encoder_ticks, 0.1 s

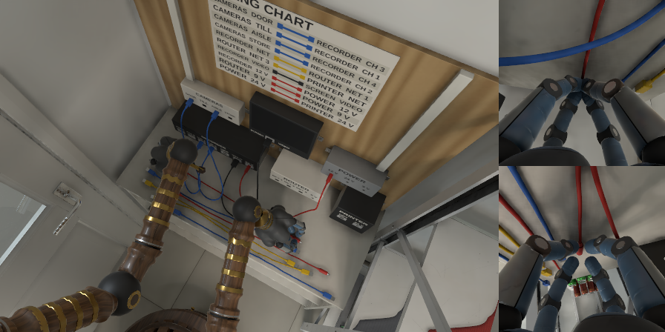R joints -32 19 16 81 -38 -96 64, 692 -181 31, 18 -51 -84, 57 -64 51, 20, tips 0 -20 179, 20 0 179, 0 20 179, -20 0 179. L joints -32 27 44 77 -48 -87 41, 720 352 35, 6 51 -86, -59 -68 -44, 0, tips 0 8 179, 10 1 180, 0 -10 180, -10 -1 180. Torso joints 530. Base. Camera 409 -166 1264, 33 17 -93, 48 -88 0
1684,2260,2228,2971,1614,961,2771,20,0,-20,179,20,0,179,0,20,179,-20,0,179,1684,2353,2546,2923,1507,1060,2517,0,0,8,179,10,1,180,0,-10,180,-10,-1,180,530,0,0,2048

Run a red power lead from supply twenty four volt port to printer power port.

1684,2260,2228,2972,1614,961,2770,20,0,-20,179,20,0,178,0,20,178,-20,0,179,1683,2351,2545,2925,1508,1060,2515,0,0,-8,169,-15,0,163,0,15,164,15,0,163,530,0,0,2048
